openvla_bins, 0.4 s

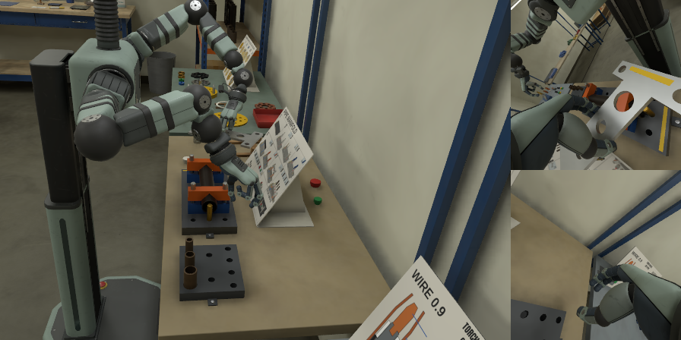R -30 73 1062, -9 88 46, 95 21 -22, 37, tips 13 14 104, 20 64 106, 6 64 106, -9 34 56. L -104 -134 1541, -8 88 47, 35 -41 84, 49, tips 12 -9 104, 20 -71 105, 5 -71 105, -8 -36 47. Base. Camera 808, 8 -88 -46

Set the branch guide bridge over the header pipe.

127 128 128 128 128 128 117 128 128 128 128 128 128 128 128 128 128 128 128 125 131 124 128 136 132 108 128 128 128 128 128 128 128 128 128 128 128 128 128 128 128
